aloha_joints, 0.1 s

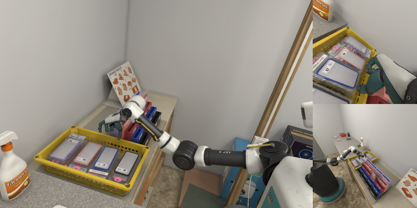R joints 59 18 64 14 -84 -4, 671 -393 1012, 0 0 -100, 100 -9 0, 55, tips 15 8 124, 21 42 64, 4 114 124, -10 38 59, -21 38 54. Torso joints 336. Base. Camera 385 428 1650, 10 -89 -45, -98 -17 13
[1.036, 0.314, 1.112, 0.238, -1.468, -0.063, 0.57, 0.015, 0.008, 0.124, 0.021, 0.042, 0.064, 0.004, 0.114, 0.124, -0.010, 0.038, 0.059, -0.021, 0.038, 0.054, 0.336, 0.000, 0.000, 0.000]

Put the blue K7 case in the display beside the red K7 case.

[1.000, 0.262, 1.174, 0.189, -1.491, -0.063, 0.57, 0.015, 0.008, 0.124, 0.021, 0.042, 0.064, 0.004, 0.114, 0.124, -0.010, 0.038, 0.059, -0.021, 0.037, 0.054, 0.336, 0.000, 0.000, 0.000]
